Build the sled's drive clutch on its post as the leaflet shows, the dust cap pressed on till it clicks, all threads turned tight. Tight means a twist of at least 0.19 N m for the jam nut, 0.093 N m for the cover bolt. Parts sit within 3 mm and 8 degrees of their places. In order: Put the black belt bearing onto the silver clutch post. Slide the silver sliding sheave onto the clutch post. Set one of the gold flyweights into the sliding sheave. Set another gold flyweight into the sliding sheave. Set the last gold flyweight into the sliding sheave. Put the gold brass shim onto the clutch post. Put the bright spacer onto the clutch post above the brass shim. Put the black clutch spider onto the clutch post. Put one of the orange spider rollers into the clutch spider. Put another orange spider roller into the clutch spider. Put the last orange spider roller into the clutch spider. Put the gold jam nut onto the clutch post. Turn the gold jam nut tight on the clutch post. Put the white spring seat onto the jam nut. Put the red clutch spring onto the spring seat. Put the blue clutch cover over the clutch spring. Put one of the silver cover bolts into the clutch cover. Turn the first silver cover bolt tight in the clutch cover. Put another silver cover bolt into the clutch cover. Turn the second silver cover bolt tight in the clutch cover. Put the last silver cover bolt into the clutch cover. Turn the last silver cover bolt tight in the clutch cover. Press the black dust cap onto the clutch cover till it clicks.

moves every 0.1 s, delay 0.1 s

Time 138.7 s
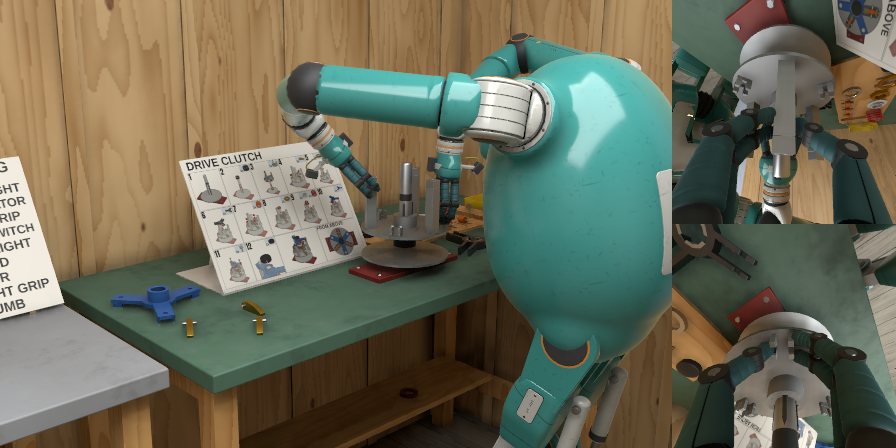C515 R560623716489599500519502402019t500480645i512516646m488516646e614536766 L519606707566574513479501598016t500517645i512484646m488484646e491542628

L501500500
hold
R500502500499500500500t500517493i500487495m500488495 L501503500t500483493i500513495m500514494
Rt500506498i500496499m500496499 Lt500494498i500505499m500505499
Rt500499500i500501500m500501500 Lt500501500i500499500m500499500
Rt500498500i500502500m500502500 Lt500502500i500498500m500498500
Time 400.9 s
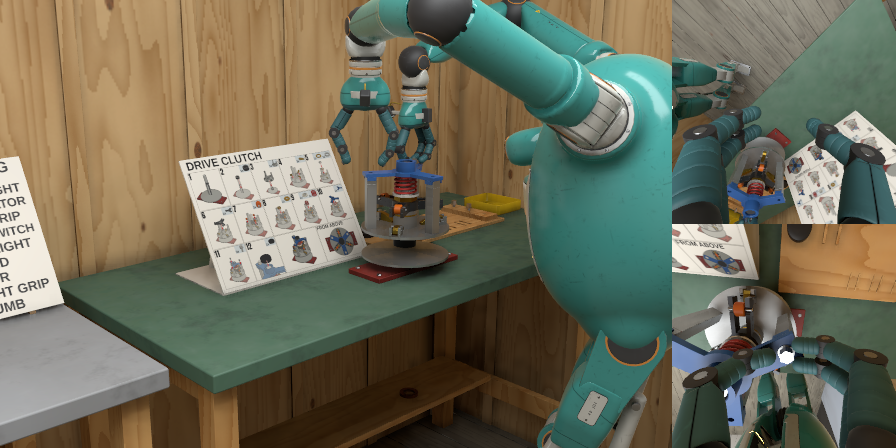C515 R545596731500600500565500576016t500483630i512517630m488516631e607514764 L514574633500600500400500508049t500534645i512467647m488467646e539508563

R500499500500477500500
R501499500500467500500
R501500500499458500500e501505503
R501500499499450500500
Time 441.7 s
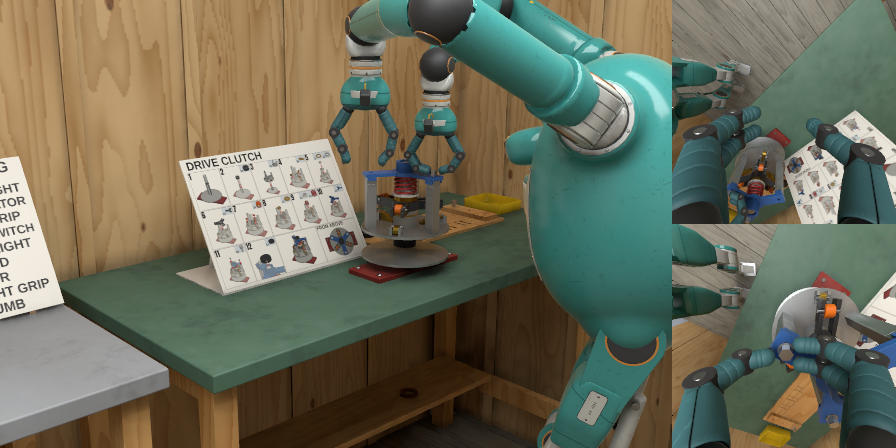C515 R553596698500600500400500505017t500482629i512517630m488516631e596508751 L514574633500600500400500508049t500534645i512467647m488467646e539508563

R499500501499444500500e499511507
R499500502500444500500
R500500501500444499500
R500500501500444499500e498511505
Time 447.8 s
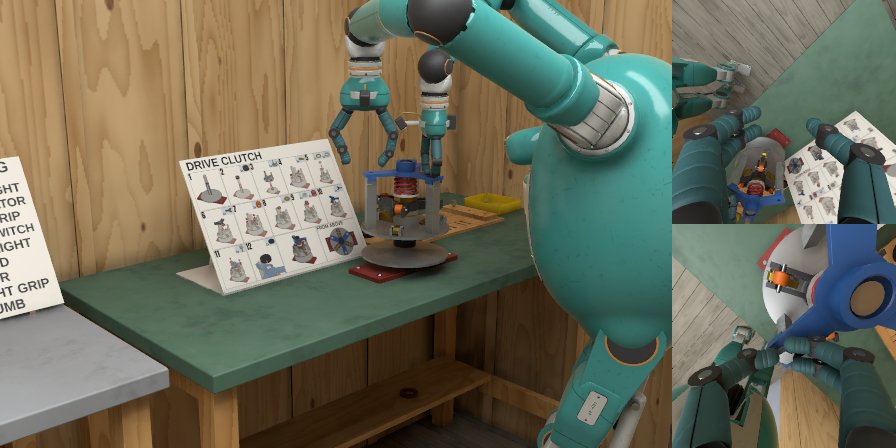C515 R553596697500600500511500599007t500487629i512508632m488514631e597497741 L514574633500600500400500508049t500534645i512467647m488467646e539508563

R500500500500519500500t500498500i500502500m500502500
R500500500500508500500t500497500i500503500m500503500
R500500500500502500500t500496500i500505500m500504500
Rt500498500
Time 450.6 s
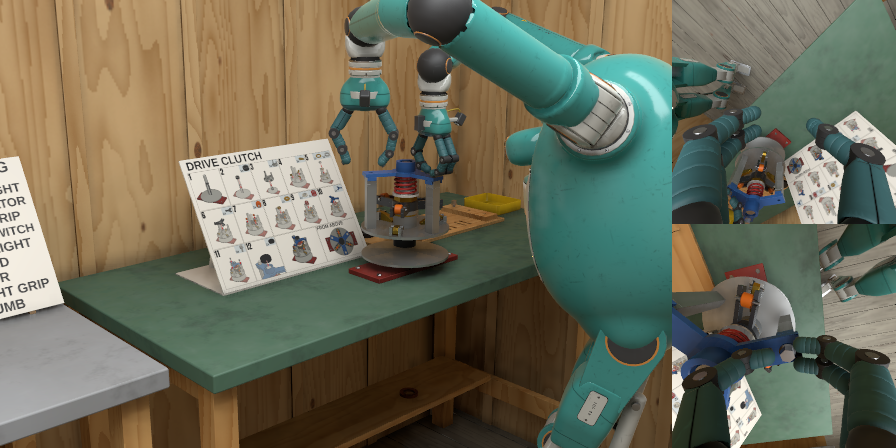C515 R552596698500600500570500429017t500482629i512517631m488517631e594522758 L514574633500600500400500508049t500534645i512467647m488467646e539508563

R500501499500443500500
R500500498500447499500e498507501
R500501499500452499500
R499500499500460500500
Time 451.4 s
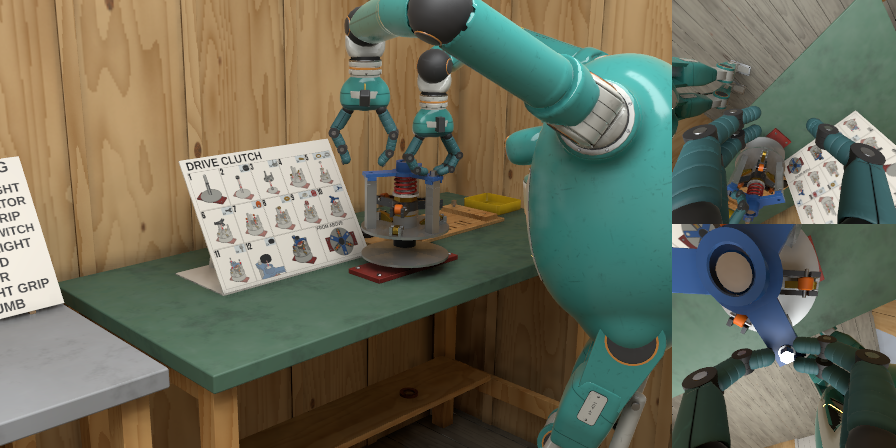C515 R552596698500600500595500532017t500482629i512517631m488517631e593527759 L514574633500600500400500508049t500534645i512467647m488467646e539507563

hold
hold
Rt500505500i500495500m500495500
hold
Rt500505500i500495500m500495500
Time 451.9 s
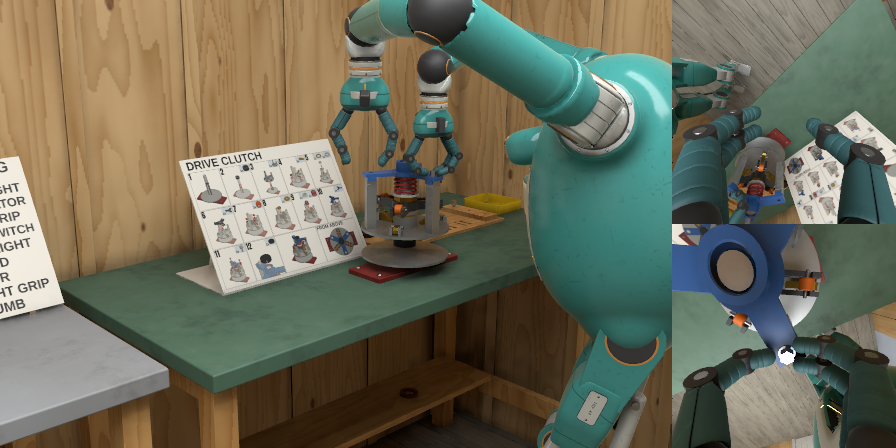C515 R552596698500600500595500532012t500486630i512514631m488515631e593527759 L514574633500600500400500508049t500534645i512467647m488467646e539507563

Rt500504500i500495500m500500499
Ri500495500m500501499
R500500500t500501498i500498499m500497498
Rt500505495i500495496m500492496
Rt500508493i500493494m500489495
R500500500500505500500i500494496m500490496
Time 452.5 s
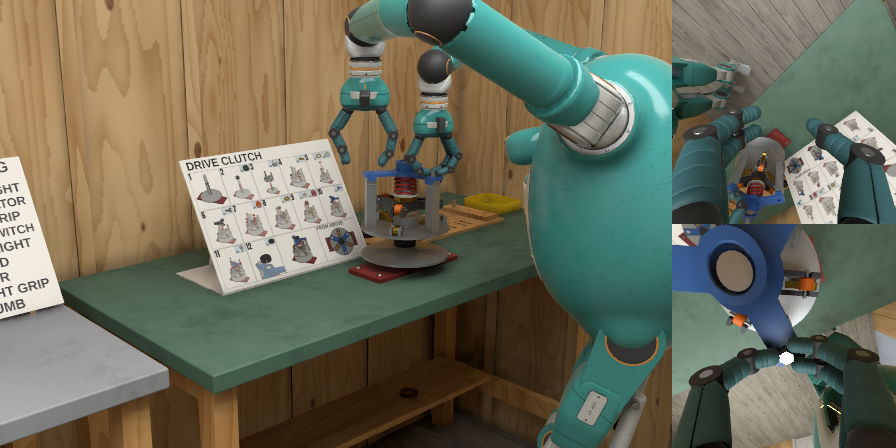C515 R552596698500600500595500532008t500487629i512510630m488514630e593527759 L514574633500600500400500508049t500534645i512467647m488467646e539508563

R500499500500514500500t500510494i500493496m500489496
R499499500500525500500
R499500500500534500500e501493498
R499500500500543501500t500510493m500489495
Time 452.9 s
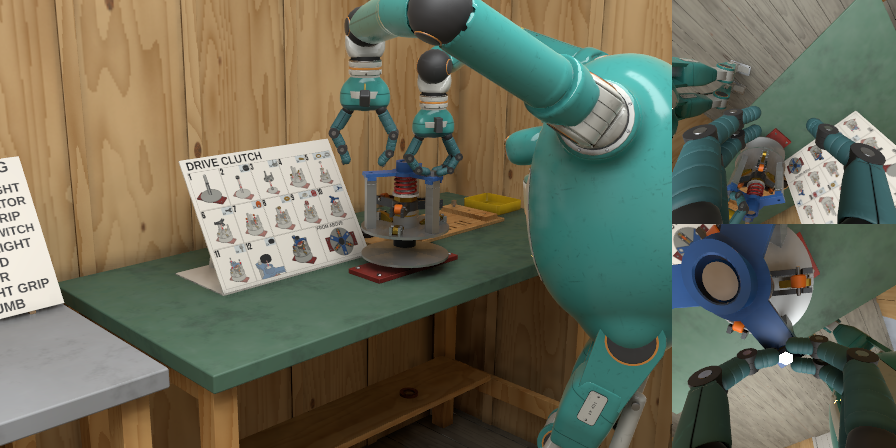C515 R552596698500600500600500505008t500487630i512510630m488514631e594525758 L514574633500600500400500508049t500534645i512467647m488467646e539507563

R500500501500550501500t500512492i500492495m500488494
R500500501500554500500t500513491i500491494m500486493e501492498
R500500501501556500500i500490494
R500500501501556501500t500514491i500489494m500485493
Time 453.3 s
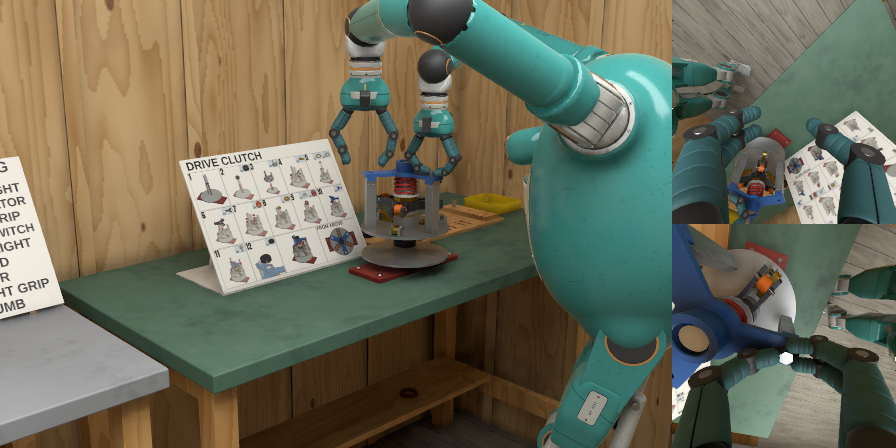C515 R552596698500600500576500434008t500487630i512510630m488514631e594522758 L514574633500600500400500508049t500534645i512467647m488467646e539508563

R500500502501555501500t500514490e502490497
R500500502500555500500
R500500502500556500500e502490496
R500501501500556500500
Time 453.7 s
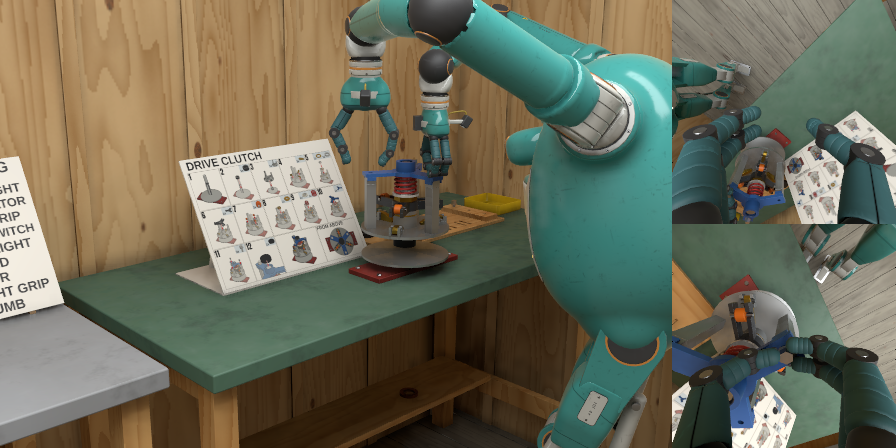C515 R553596698500600500502500400007t500488630i512510631m488514631e595518756 L514574633500600500400500508049t500534645i512467647m488467646e539508563

R500501501501556500500e501489495
R500501502501556500500
R500501502501555500500
R500501502501555500500e502488494
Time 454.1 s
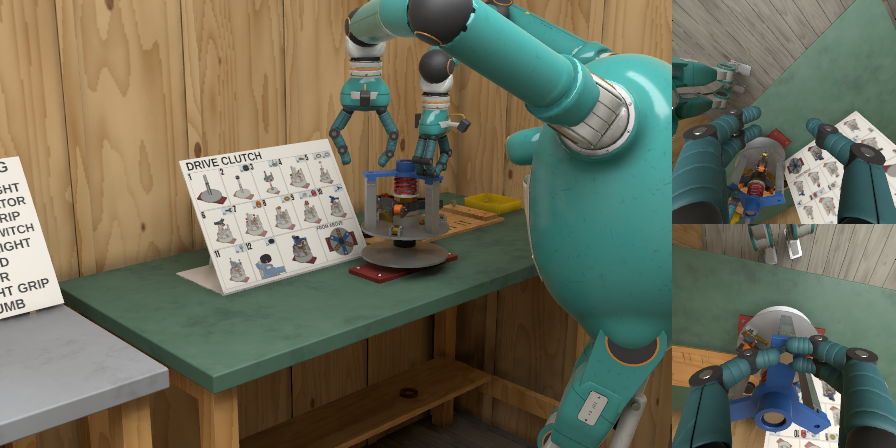C515 R553596697500600500426500432007t500488630i512510631m488514631e596514754 L514574633500600500400500508049t500534645i512467647m488467646e539508563

R500501502501556500500
R500501501501556501500
R500501501500556500500e502488493
R500501501500549500500
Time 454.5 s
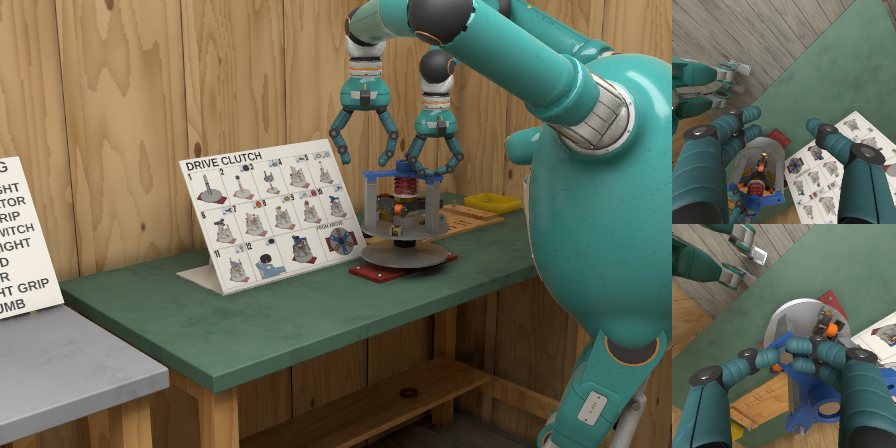C515 R553596697499600500400499510007t500488630i512510631m488514632e596508751 L514574633500600500400500508049t500534645i512467647m488467646e539508563

R500501501500538500500
R501501501500528500500
R501501501500519500500
R501501501500515500500
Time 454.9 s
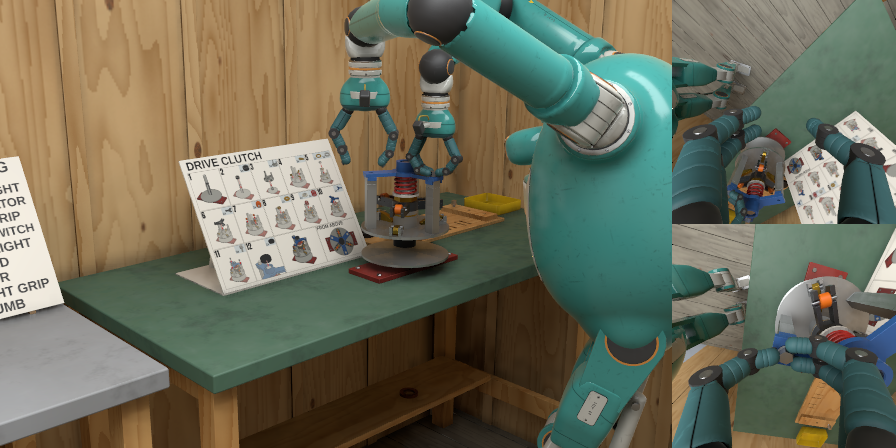C515 R553596697499600500419500559007t500487630i512510631m488514632e596506749 L514574633500600500400500508049t500534645i512467647m488467646e539508563

R501501501500514500500e501495497
R501501501500511499500
R501501501500507499500
R501501501500505500500
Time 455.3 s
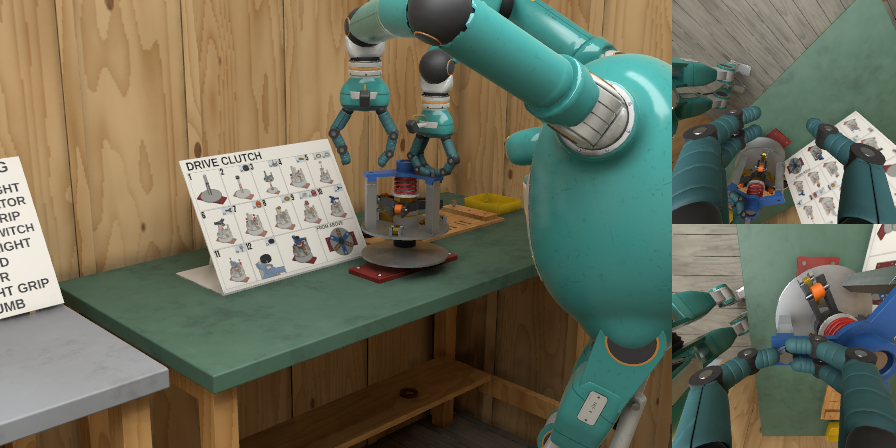C515 R553596697500600500431500573007t500487630i512509631m488514632e596504748 L514574633500600500400500508049t500534645i512467647m488467646e539508563

R500500500500499500500
hold
hold
hold
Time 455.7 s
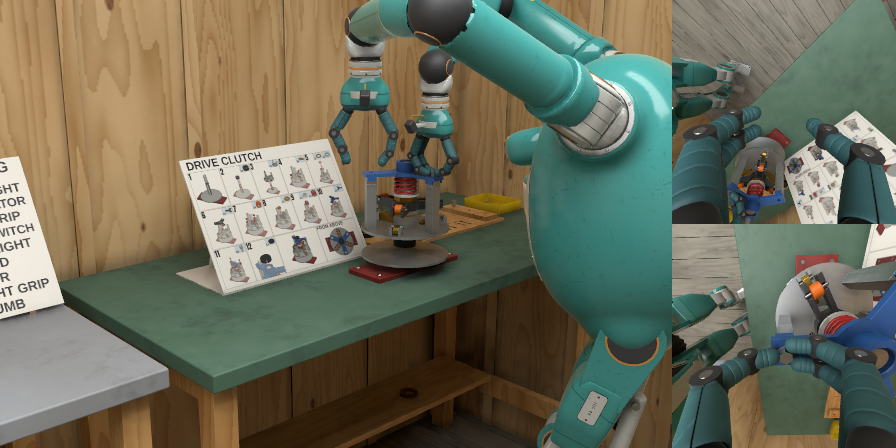C515 R553596697500600500432500573007t500487630i512509631m488514632e596504748 L514574633500600500400500508049t500534645i512467647m488467646e539508563

hold
R500500501500505500500t500513491i500491494m500486493
R500500501500510500500t500511492i500493495m500488494
R500500501500508500500t500512492i500492495m500487494
Rt500513491i500491494m500486493
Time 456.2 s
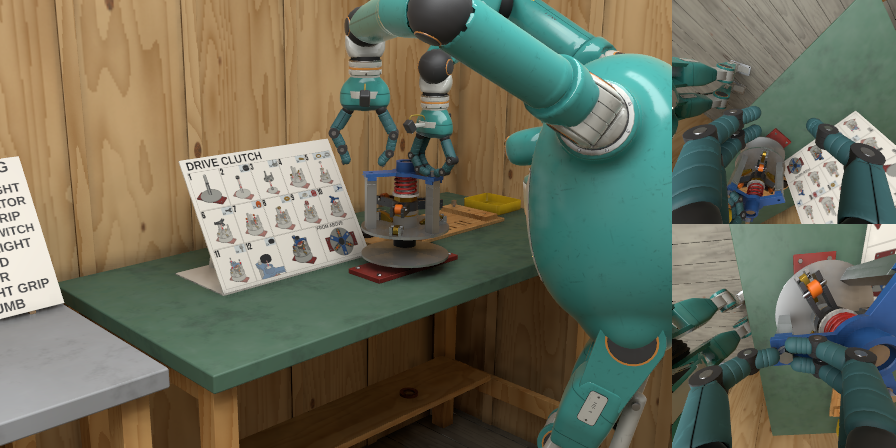C515 R553596697500600500438500579007t500487630i512509631m488514632e596504747 L514574633500600500400500508049t500534645i512467647m488467646e539508563

Rt500515490i500490494m500485492
Rt500515489i500490493m500484492
R500500500500501500500
R500500501500503500500
R500500501500505500500
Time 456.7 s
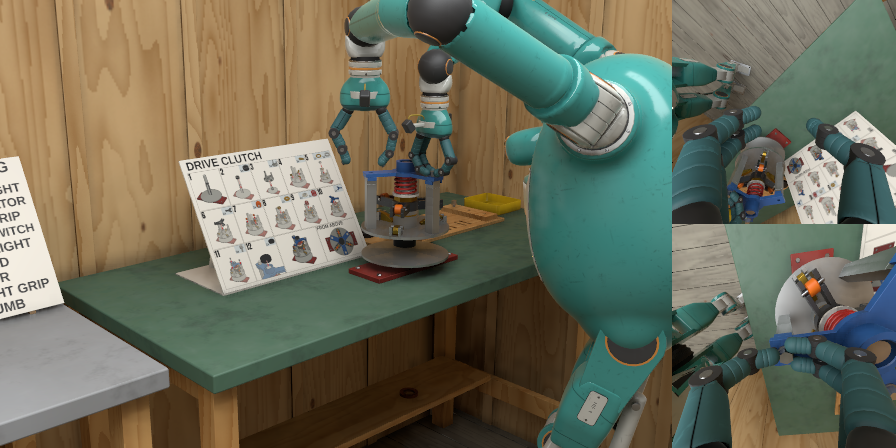C515 R553596697500600500440500580007t500487630i512509631m488514632e596504747 L514574633500600500400500508049t500534645i512467647m488467646e539508563

R500500501500504500500
hold
hold
R500500501500504500500
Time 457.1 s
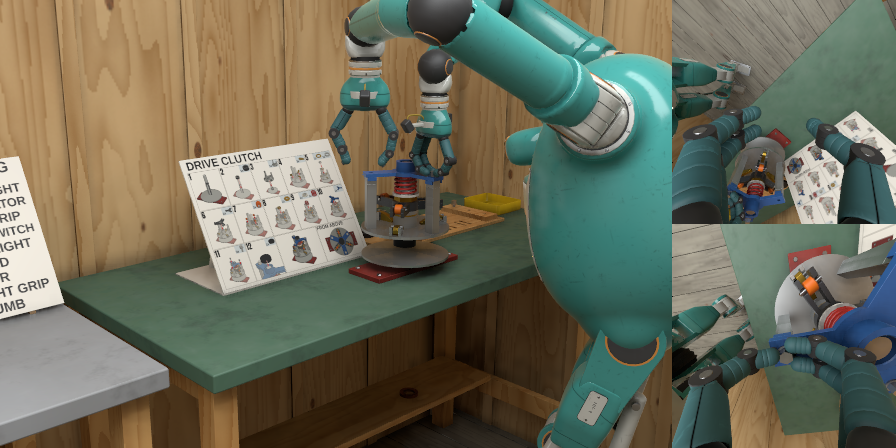C515 R553596697500600500443500582007t500487630i512509631m488514632e596504747 L514574633500600500400500508049t500534645i512467647m488467646e539508563

R500500501500506500500
hold
R500500501499502500500
hold
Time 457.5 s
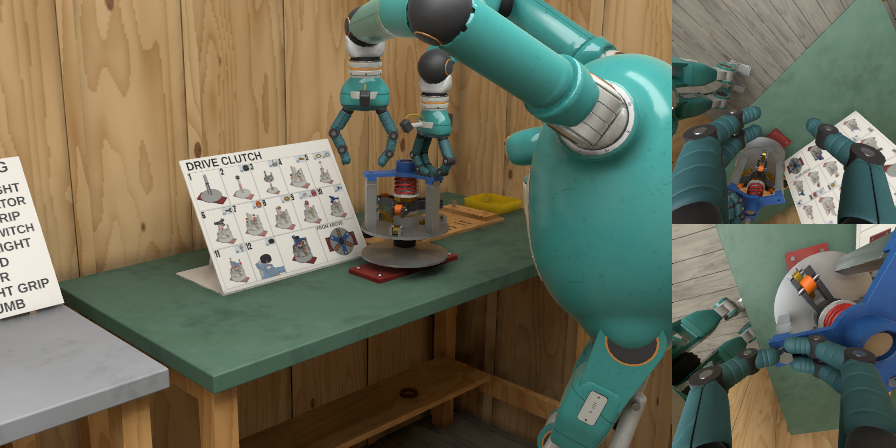C515 R553596697500600500448500585007t500487630i512508631m488514632e596503747 L514574633500600500400500508049t500534645i512467647m488467646e539508563

hold
R500500501500503500500
R500500501500506500500
hold
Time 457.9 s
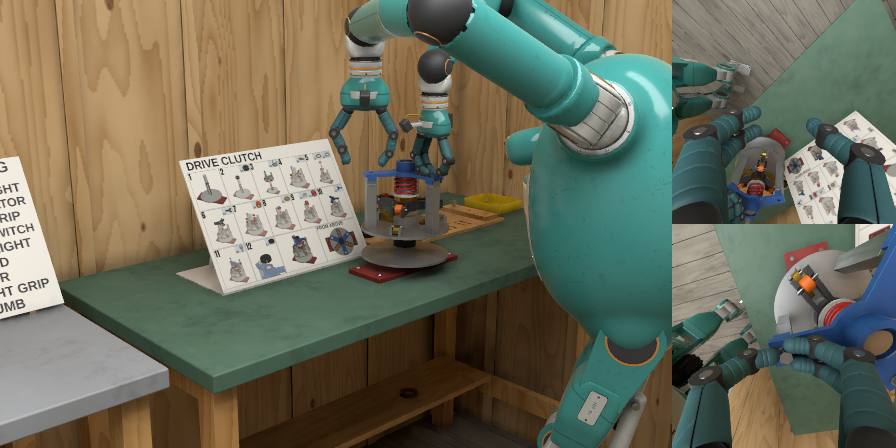C515 R553596697500600500452500587004t500488630i512503627m488514632e596503747 L514574633500600500400500508049t500534645i512467647m488467646e539508563

Ri500498499m500484491
Ri500499501
hold
Rt500512491i500500501m500487493
Rt500504497m500495498
Rt500499500i500501500m500501500
Rt500498500i500502500m500502500
Rt500496500i500504500m500504500
Rt500495500i500505501m500505500
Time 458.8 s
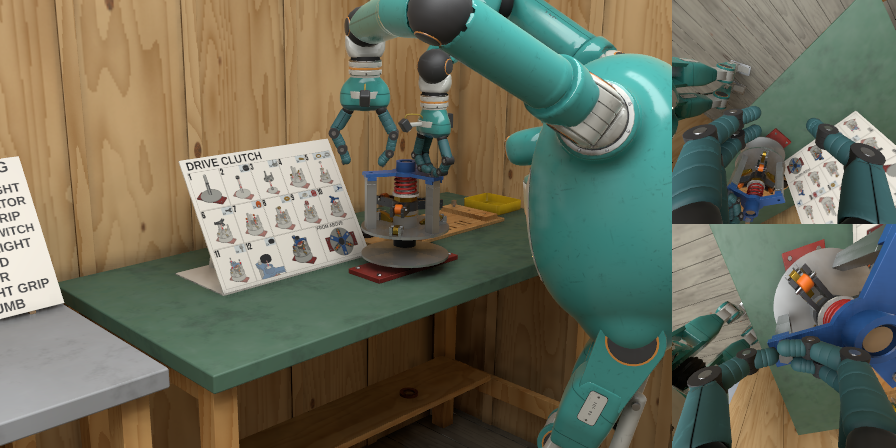C515 R553596697500600500452500588007t500485631i512503625m488515632e596503747 L514574633500600500400500508049t500534645i512467647m488467646e539508563

Rt500493500i500514503m500506499
Rt500496499i500515504
Rt500499499i500511504
Rm500499499
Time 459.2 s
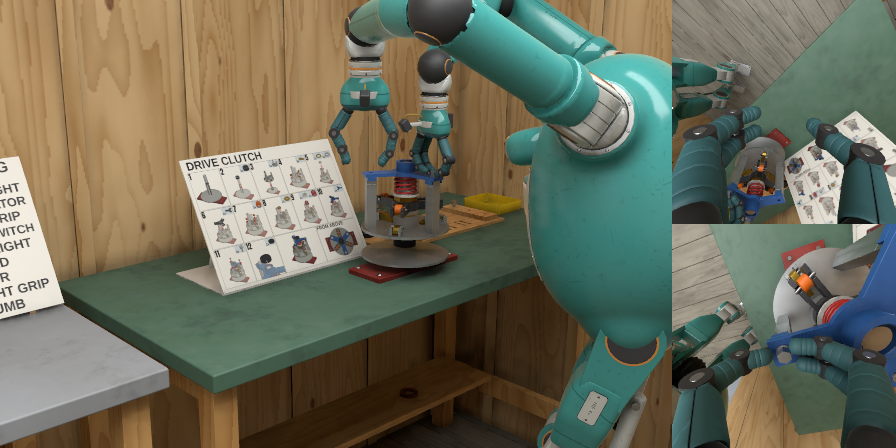C515 R553596697500600500452500588022t500480630i512517629m488521631e596503747 L514574633500600500400500508049t500534645i512467647m488467646e539508563

Rm500498500
hold
Rm500498500
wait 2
R500491500
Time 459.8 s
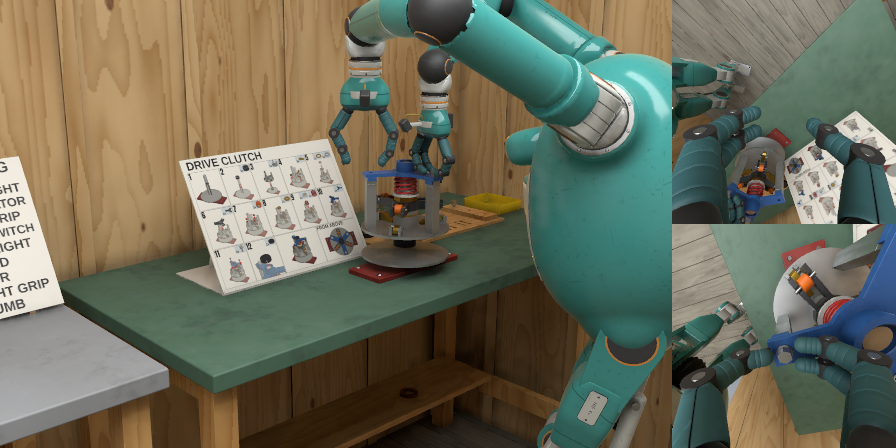C515 R553596697500600500452500588020t500481629i512518630m488518631e596503747 L514574633500600500400500508049t500534645i512467647m488467646e539508563

R501482502
R503476511500498500500e516489507
R506477522500496500500
R509487537500490500500
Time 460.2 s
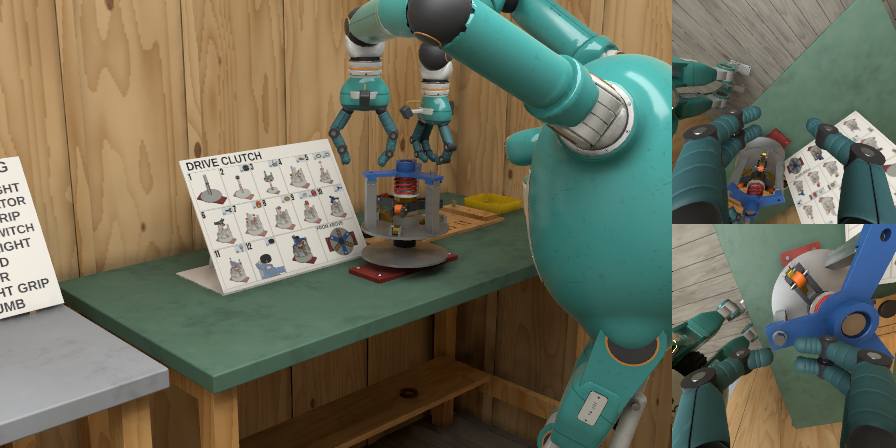C515 R554587702500600500450500587020t500481629i512518630m488518631e603500751 L514574633500600500400500508049t500534645i512467647m488467646e538508563

R512498550500484500500
R514508555500477500500m500501500e533515534
R513513555500470500500e533519532
R513517555500466499500e531521528
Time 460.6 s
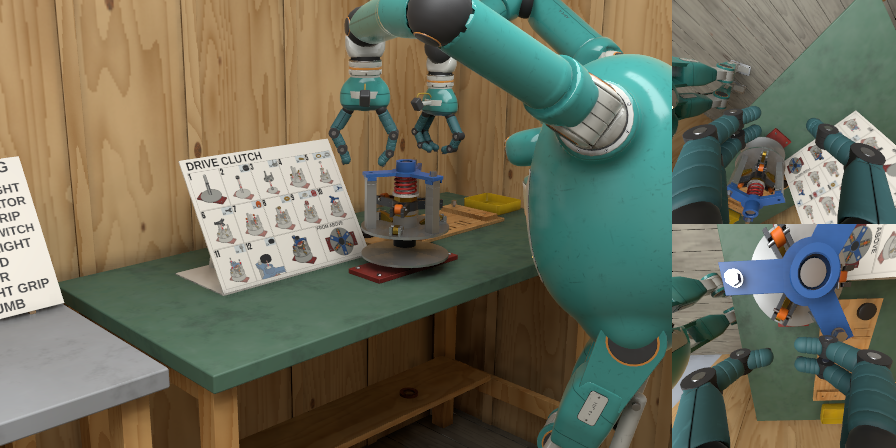C515 R559589725499600500424500565020t500481630i512518630m488518631e618506766 L514574633500600500400500508049t500534645i512467647m488467646e539508563

R513519555500465499500e531520524
R513520554500464500500
R513521554500464500500
R513522554501464500500
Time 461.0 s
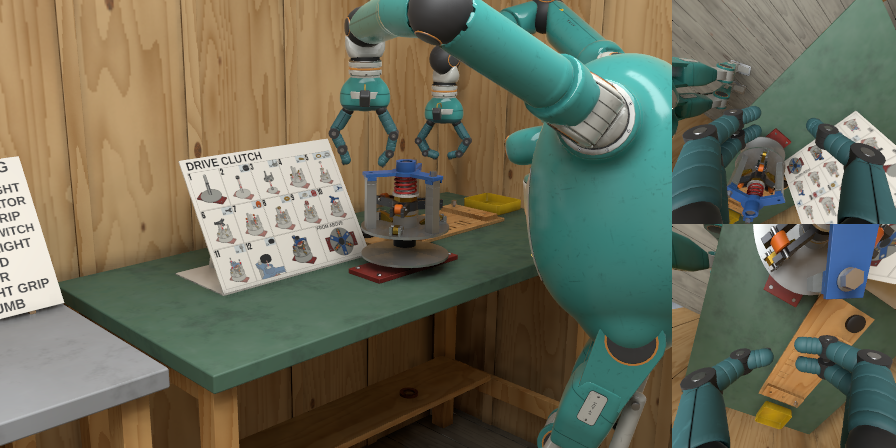C515 R565598750500600499401500517021t500481630i512518630m488519631e631516776 L514574633500600500400500508049t500534645i512467647m488467646e539507563

R513522553501463500500
R512522553500463500500e519513508
R512523553500464500500
R512524553500464500500
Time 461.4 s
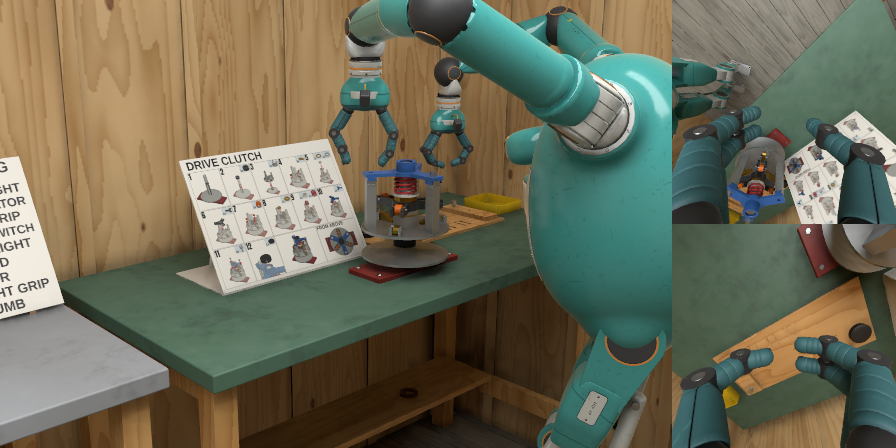C515 R571608773500600500407500463021t500481630i512518630m488519631e640523780 L514574633500600500400500508049t500534645i512467647m488467646e539508563

R513524553500463500500
R513524552500463501500
R513525553500464501500e501514504
R512525553501464500500e495513503
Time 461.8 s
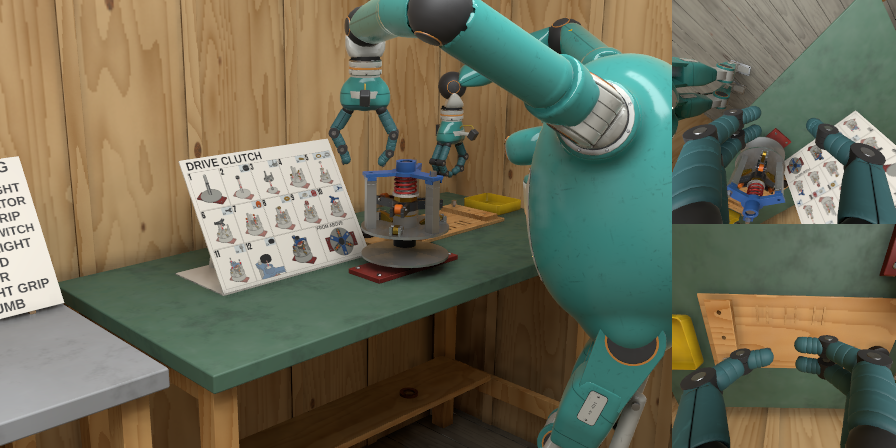C515 R577619797500600499440499420021t500481630i512518630m488519631e643529782 L514574633500600500400500508049t500534645i512467647m488467646e539508563

R512525552501463500500e492516503
R512525551500464501500
R511524550500465501500
R510522543501470500500
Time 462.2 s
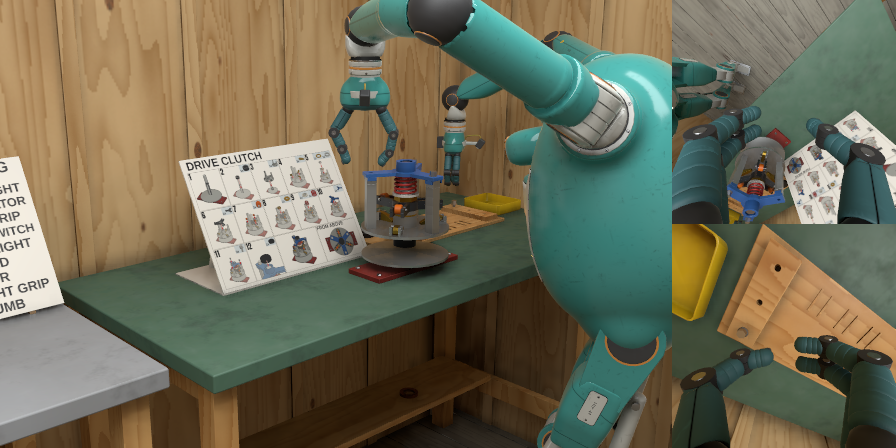C515 R582630820500600499490499401021t500481630i512518630m488519631e638539783 L514574633500600500400500508049t500534645i512467647m488467646e539508563

R508517535501475500500
R505512524501482501500
R503508515501489501500
R502503508501495500500
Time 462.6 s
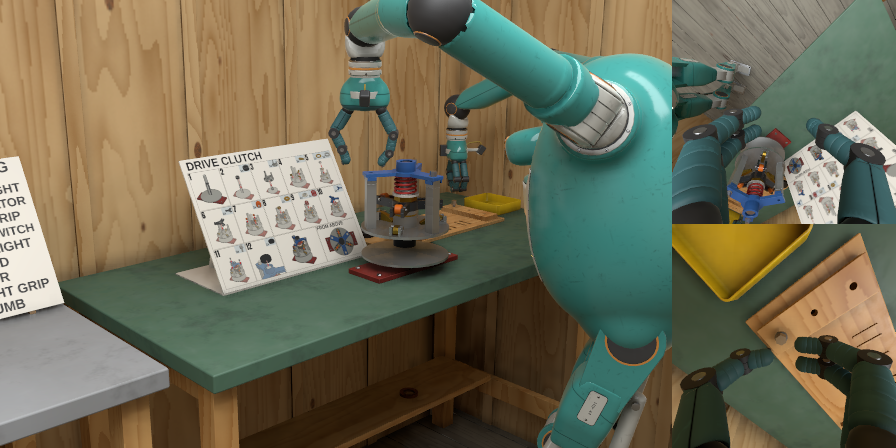C515 R585636832499600500518500402021t500481630i512518630m488519631e634547784 L514574633500600500400500508049t500534645i512467647m488467646e539508563

R501501502500498500500
hold
R499500500
hold
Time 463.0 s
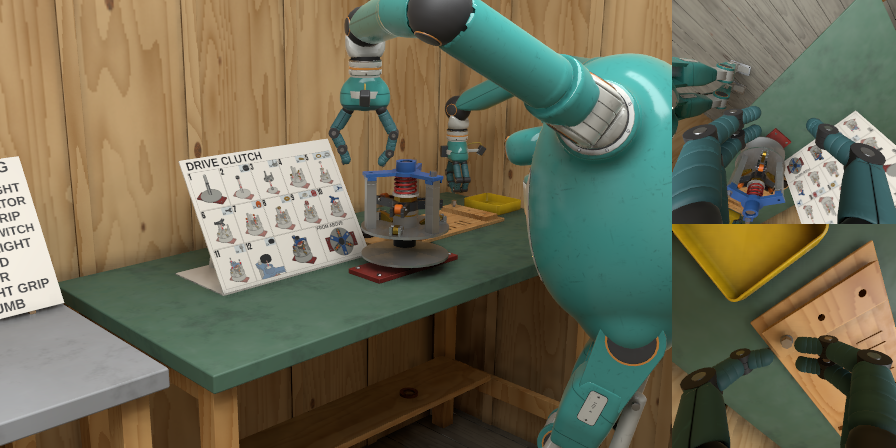C515 R585636832500600500520500402021t500481630i512518630m488519631e634548783 L514574633500600500400500508049t500534645i512467647m488467646e539508563

hold
R499505499m500499500
R498510499
R498516499500500499500t500502499i500498500m500498499
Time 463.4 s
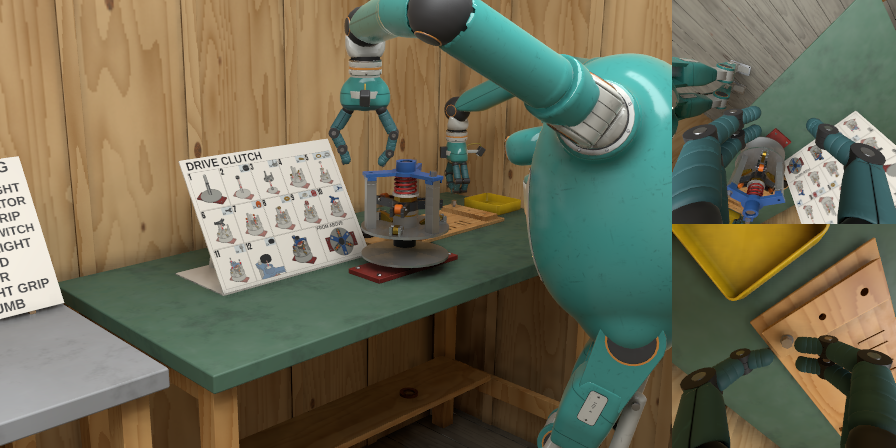C515 R585638832500600500520500402020t500481630i512518630m488518631e633549783 L514574633500600500400500508049t500534645i512467647m488467646e539508563

R498518499t500502500m500498500
R499517499t500503498i500498499m500497498e492508498
R500511500t500506497i500496498m500495498
R499505500t500501500i500499500m500499500
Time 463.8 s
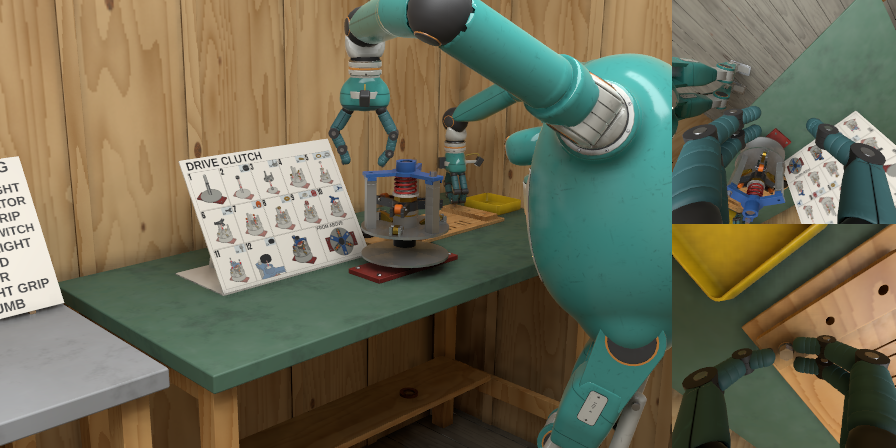C515 R584645832500600500520500402015t500484628i512516630m488515629e629553783 L514574633500600500400500508049t500534645i512467647m488467646e539508563

Rt500502499i500497499m500498499
Rt500497502i500501501m500502501
Rt500502501i500497501m500497501
Rt500503501i500497501
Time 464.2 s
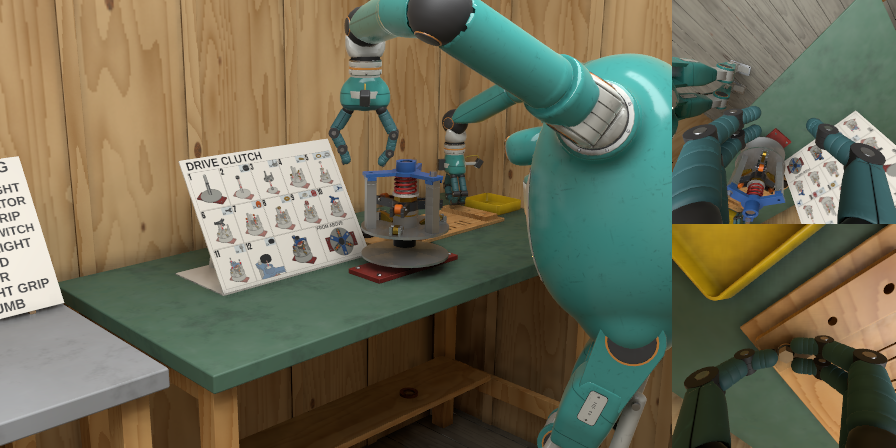C515 R584645832500600500520500402013t500484629i512515630m488515630e629553783 L514574633500600500400500508049t500534645i512467647m488467646e539508563

Rt500504501i500496501m500496501
Rt500504500i500495500m500495500
Rt500499500i500499500m500499500
Rt500502498i500498498m500497498
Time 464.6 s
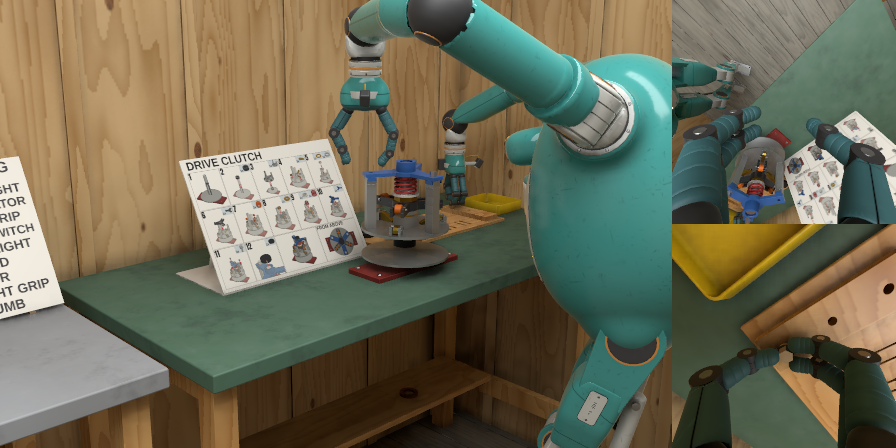C515 R584645832500600500520500402008t500487630i512512631m488512631e629553783 L514574633500600500400500508049t500534645i512467647m488467646e539508563

Rt500506495i500495496m500495496
Rt500509494i500494496m500494496
Rt500506497i500496498m500496498
hold
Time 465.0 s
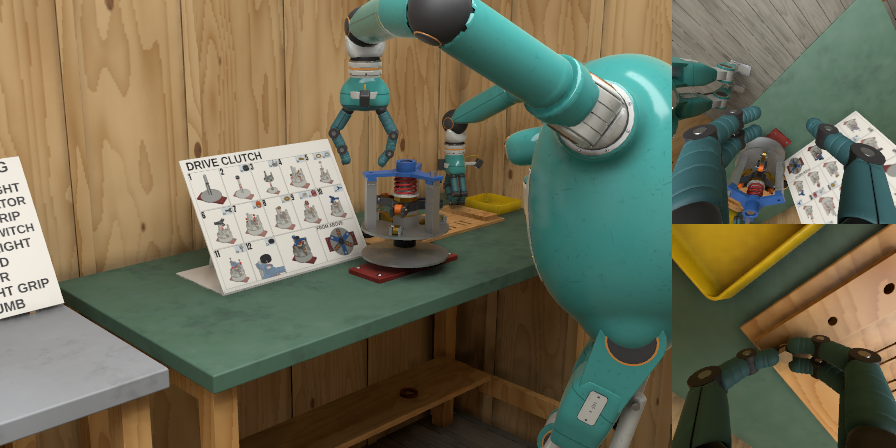C515 R584645832500600500520500402008t500487629i512511630m488512631e629553783 L514574633500600500400500508049t500534645i512467647m488467646e539508563

hold
R500491500
R500480499
R497470495
R494466487500499500500
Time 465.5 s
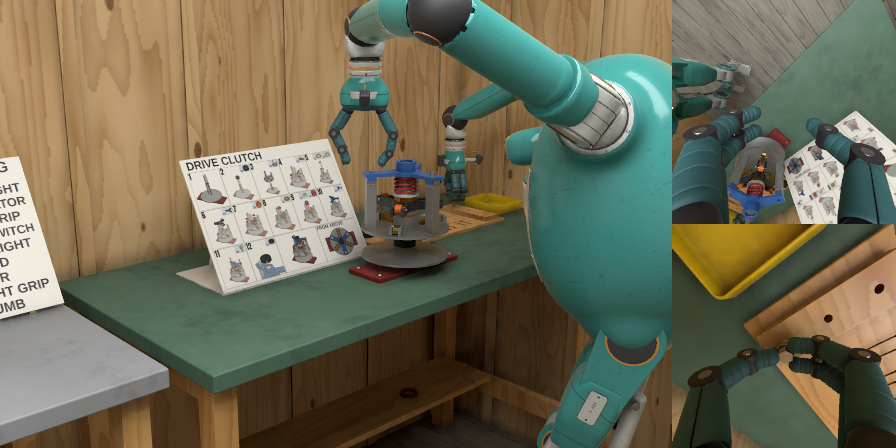C515 R584640831500600500520500402008t500487629i512512630m488512631e632548783 L514574633500600500400500508049t500534645i512467647m488467646e539508563

R487465474500496500500t500507496i500495498m500494497
R480466462500492500500e507471499
R476469456499488500500
R476471453499485500500i500494497
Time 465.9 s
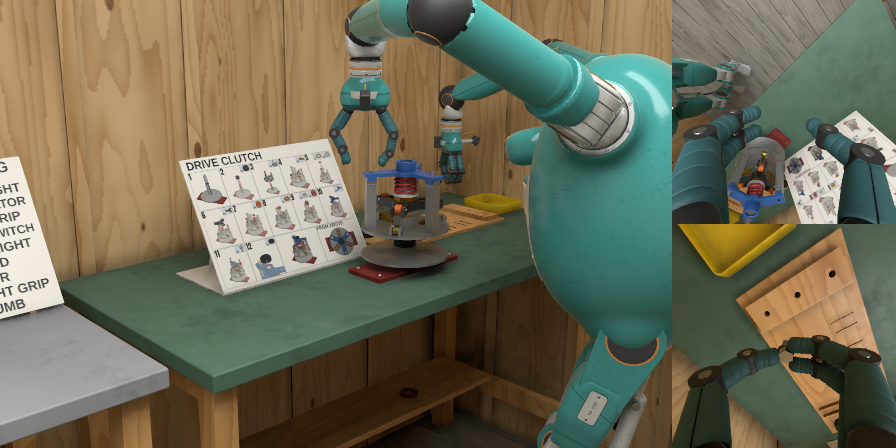C515 R577624818500600501528501404007t500487629i512512631m488512631e636536783 L514574633500600500400500508049t500534645i512467647m488467646e539508563

R476474452500482500500t500508495i500493497m500493496
R474475452500480500500e492486496
R474476451499480500500t500509495m500492496e487486495
R474477451499480500500e485488494
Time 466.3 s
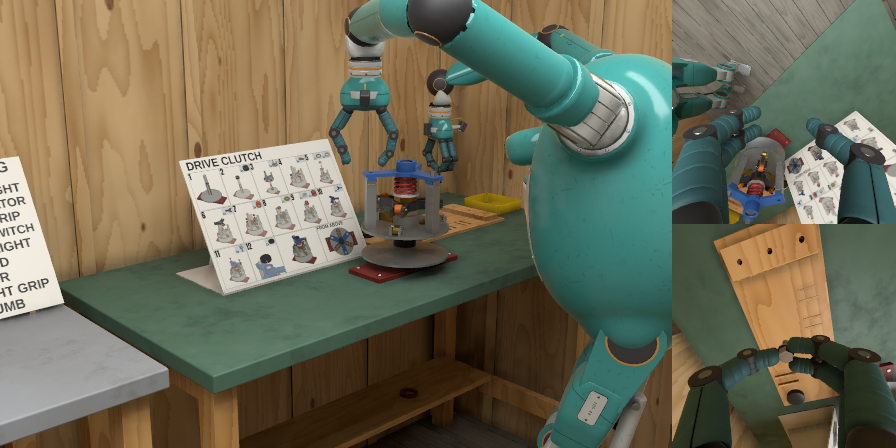C515 R566613797499600501553501415007t500487629i512512631m488512631e634529781 L514574633500600500400500508049t500534645i512467647m488467646e538508563

R474478451499480500500i500493496e482490493
R473478450499480500500t500509494e478490492
R474480450500480499500e475492491
R473480450500480500500e474492489
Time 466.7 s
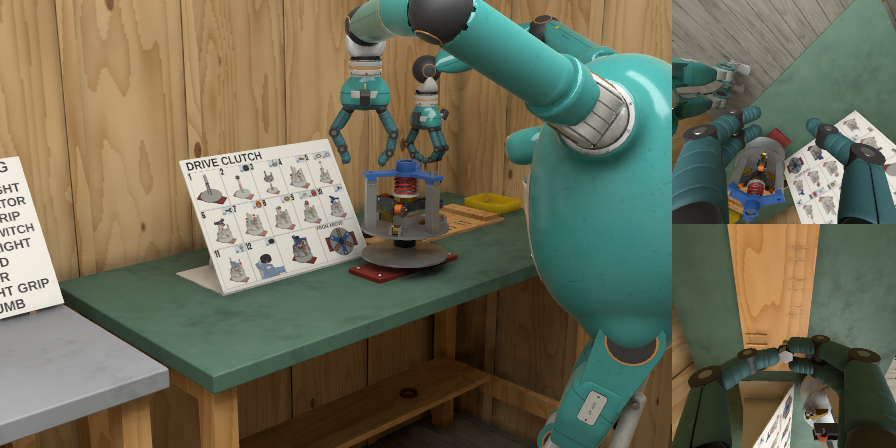C515 R554603775500600500577500436007t500487630i512512631m488512631e625525777 L514574633500600500400500508049t500534645i512467647m488467646e538508563

R473479450499480501500e472491487
R474481450499480500500e470491484
R474483450499481500500e467494482
R472480449499481500500e467493479
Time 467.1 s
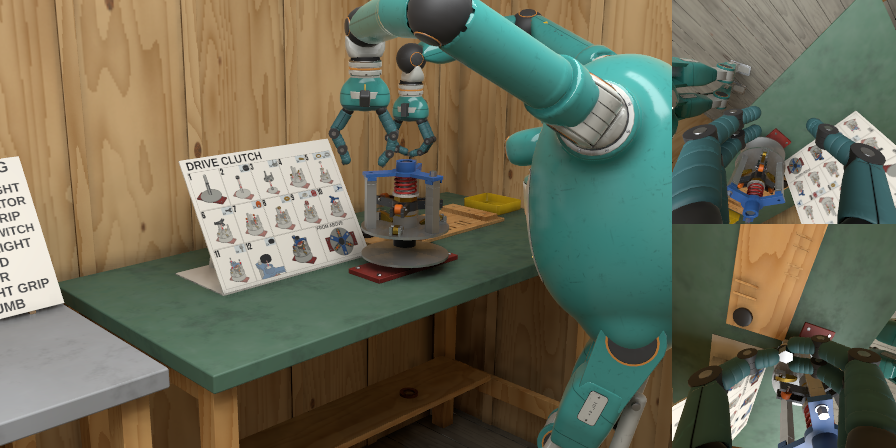C515 R543594753499600500592500462007t500487630i512512631m488512631e612521770 L514574633500600500400500508049t500534645i512467647m488467646e539507563

R473485449500480500500e465495476
R473485449500480500500e466496473
R472485449499480501500e466497470
R473490449499480500500e466500468
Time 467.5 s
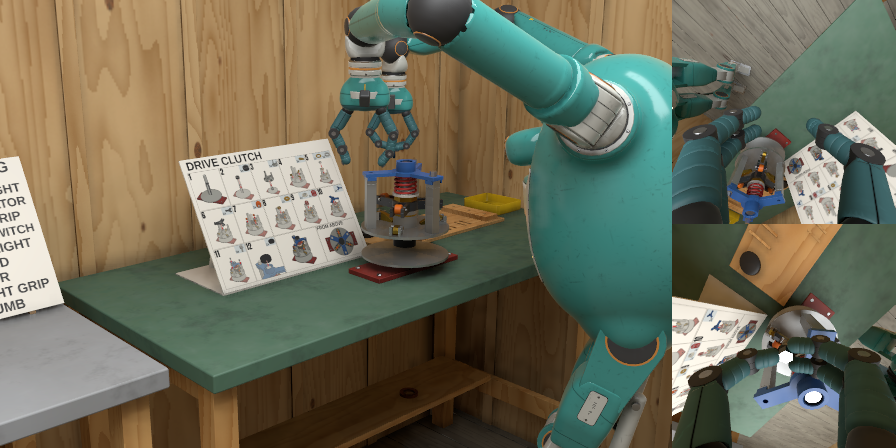C515 R530587730500600499600500491007t500487630i512512631m488512631e597519758 L514574633500600500400500508049t500534645i512467647m488467646e539507563

R475495453500482500500e468503468
R478499459500485501500e474504470
R485505473499489501500e483506480
R493510486499493500500
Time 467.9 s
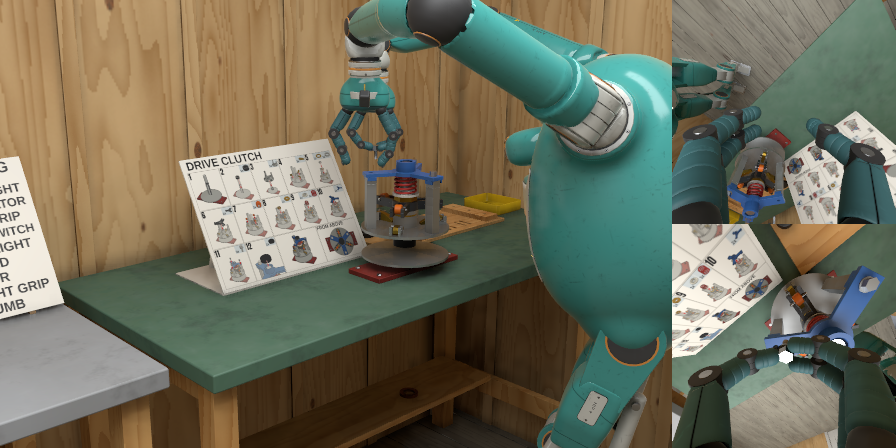C515 R520585710500600499599500517007t500487630i512512631m488512631e585521746 L514574633500600500400500508049t500534645i512467647m488467646e539507563

R498510495500496500500
hold
hold
hold
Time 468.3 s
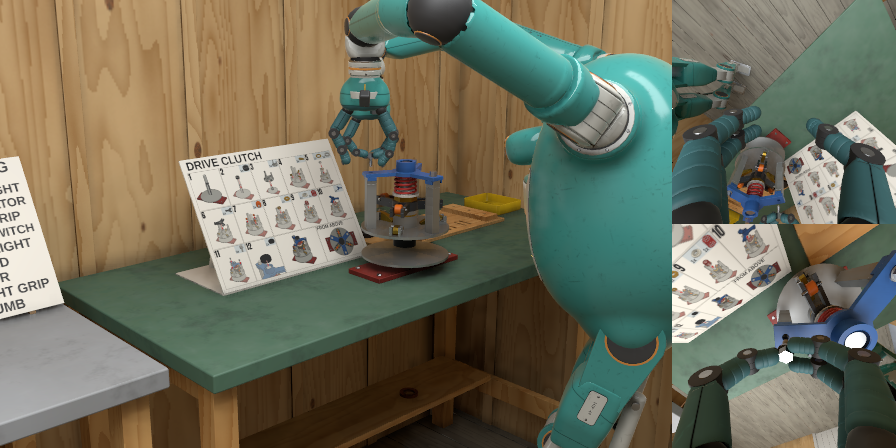C515 R519588708500600498598500522007t500487630i512512631m488512631e584522745 L514574633500600500400500508049t500534645i512467647m488467646e539507563

hold
R500502501499500501500
R500505500498500502500
R501506500498500502500
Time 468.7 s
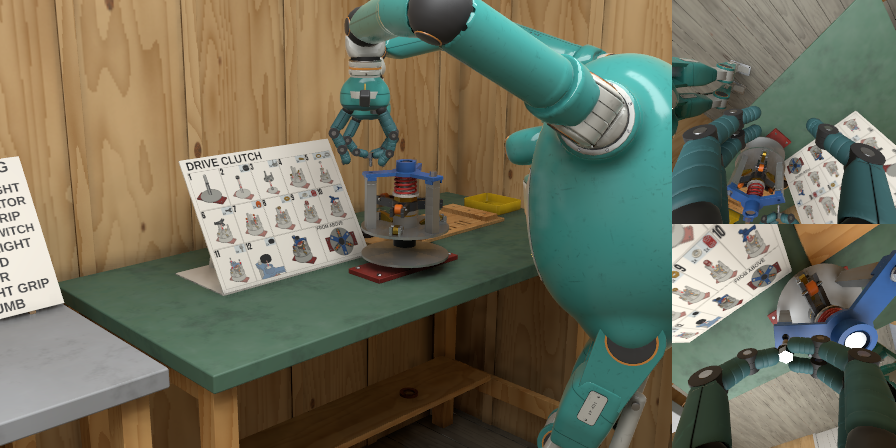C515 R519589708499600497598502522007t500487630i512512631m488512631e585523746 L514574633500600500400500508049t500534645i512467647m488467646e539507563

R501505500
R500505500499500500500
R499506499
R500506500
